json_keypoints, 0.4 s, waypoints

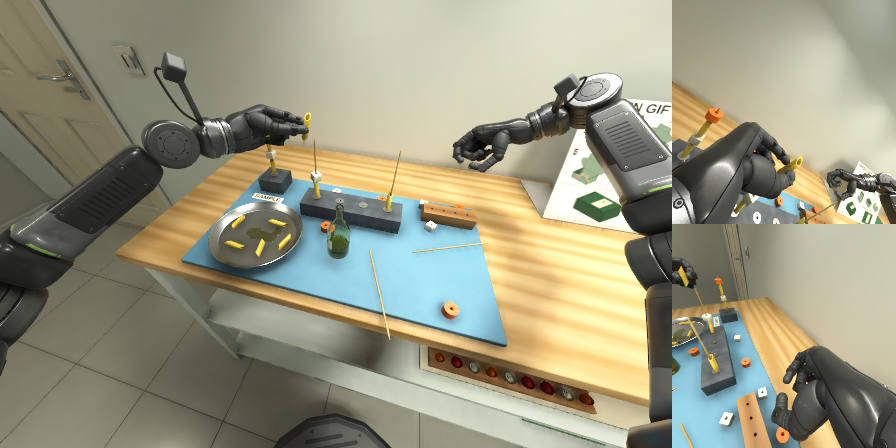R 594 -386 136, -20 51 -84, 93 38 1, 6, tips 18 32 107, 18 62 108, 6 44 74, -10 40 66, -21 39 60. L 618 -11 234, -8 -98 -15, -100 9 -1, 1, tips 15 -35 124, 16 -58 125, 7 -44 72, -9 -40 64, -21 -39 58. Base. Head -8 35. Camera 164 -14 407, 71 -11 -70, -14 -99 2
{"right": {"points": [618.2, -447.4, 236.0, 582.1, -391.3, 135.5, 606.1, -381.6, 135.6], "thumb": [17.8, 32.1, 106.6], "index": [18.2, 62.3, 108.2], "middle": [5.9, 43.7, 74.0], "ring": [-9.7, 40.2, 66.2], "little": [-20.9, 38.9, 59.8]}, "left": {"points": [628.2, 106.7, 251.8, 607.6, -10.6, 233.5, 628.3, -12.4, 233.8], "thumb": [15.2, -35.2, 124.1], "index": [16.0, -58.5, 125.1], "middle": [6.6, -43.5, 72.5], "ring": [-9.4, -40.2, 64.0], "little": [-21.1, -39.1, 58.1]}, "base": [0.0, 0.0, 0.000], "head": [-0.138, 0.611]}

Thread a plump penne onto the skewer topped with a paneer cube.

{"right": {"points": [618.3, -447.4, 235.8, 582.0, -391.3, 135.3, 606.3, -381.4, 135.4], "thumb": [17.8, 32.2, 106.6], "index": [18.2, 62.1, 108.1], "middle": [5.9, 43.8, 74.2], "ring": [-9.8, 40.3, 66.4], "little": [-20.7, 38.9, 59.8]}, "left": {"points": [632.5, 93.5, 239.4, 617.2, -25.9, 243.7, 637.6, -26.8, 243.2], "thumb": [15.3, -36.9, 123.7], "index": [16.0, -56.8, 124.7], "middle": [6.5, -43.4, 72.3], "ring": [-9.5, -40.3, 63.8], "little": [-20.6, -39.1, 58.7]}}
